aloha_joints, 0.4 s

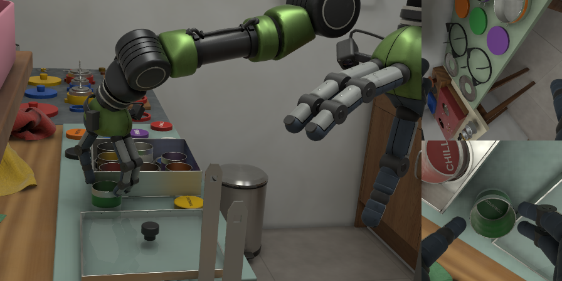R joints -13 8 73 -37 -62 -110, 542 -177 66, 0 0 -100, -72 70 0, 56, tips 0 -37 145, 12 36 147, -12 36 146. L joints 26 -23 138 0 -111 0, 369 360 286, 62 31 -72, -65 -31 -69, 126, tips 0 75 145, 12 -74 147, -12 -74 147. Torso joints 826. Base. Camera 600 806 457, -23 -93 -30, -97 22 7
[0.447, -0.402, 2.402, -0.004, -1.929, 0.002, 1.00, 0.000, 0.075, 0.145, 0.012, -0.074, 0.147, -0.012, -0.074, 0.147, -0.222, 0.134, 1.277, -0.654, -1.078, -1.928, 0.44, 0.000, -0.037, 0.145, 0.012, 0.036, 0.147, -0.012, 0.036, 0.146, 0.826, 0.000, 0.000, 0.000]

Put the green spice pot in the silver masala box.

[0.448, -0.403, 2.402, -0.004, -1.928, 0.002, 1.00, 0.000, 0.075, 0.145, 0.012, -0.074, 0.147, -0.012, -0.074, 0.147, -0.221, 0.138, 1.248, -0.664, -1.055, -1.908, 0.40, 0.000, -0.033, 0.145, 0.012, 0.032, 0.147, -0.012, 0.032, 0.146, 0.826, 0.000, 0.000, 0.000]
